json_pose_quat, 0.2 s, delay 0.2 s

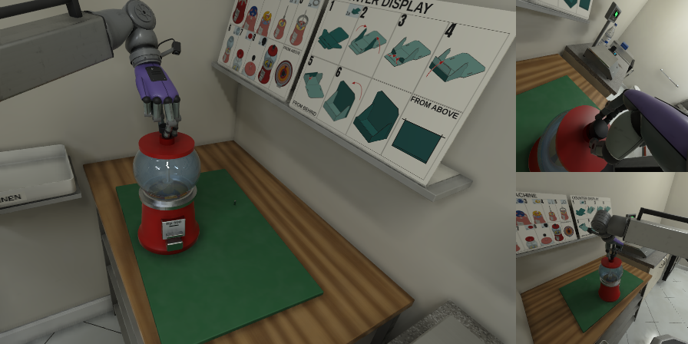R 700 -79 327, 0 0 -100, -36 -93 0, 30, tips 14 23 122, 24 68 123, 7 68 123, -8 29 65, -17 31 56. Base. Camera 203 -587 646, 76 40 -51, 52 -84 12
{"arm": {"position": [0.700, -0.079, 0.327], "rotation": [0.001, -0.983, 0.181, 0.000], "gripper": 0.030, "thumb": [0.014, 0.023, 0.122], "index": [0.024, 0.068, 0.123], "middle": [0.007, 0.068, 0.123], "ring": [-0.008, 0.029, 0.065], "little": [-0.017, 0.031, 0.056]}, "base": [0.000, 0.000, 0.000]}

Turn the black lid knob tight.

{"arm": {"position": [0.701, -0.079, 0.326], "rotation": [0.004, -1.000, 0.008, -0.001], "gripper": 0.038, "thumb": [0.014, 0.020, 0.122], "index": [0.024, 0.073, 0.123], "middle": [0.006, 0.073, 0.123], "little": [-0.017, 0.031, 0.057]}}
